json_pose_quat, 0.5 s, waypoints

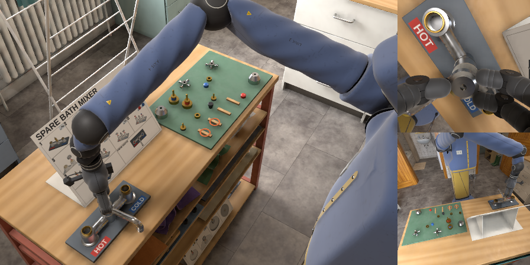R 769 228 121, 0 0 -100, 77 -64 0, 26, tips 0 -26 159, 15 23 160, -15 22 160. Base. Camera 176 694 1192, 33 -59 -74, -88 -48 -1
{"arm": {"position": [0.769, 0.228, 0.121], "rotation": [0.001, -0.904, -0.427, 0.001], "gripper": 0.026, "thumb": [0.000, -0.026, 0.159], "index": [0.015, 0.023, 0.160], "middle": [-0.015, 0.022, 0.160]}, "base": [0.000, 0.000, 0.000]}

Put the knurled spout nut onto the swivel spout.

{"arm": {"position": [0.769, 0.227, 0.120], "rotation": [0.004, -0.904, -0.427, 0.001], "gripper": 0.011, "thumb": [0.000, -0.010, 0.150], "index": [0.015, 0.008, 0.153], "middle": [-0.015, 0.007, 0.152]}}
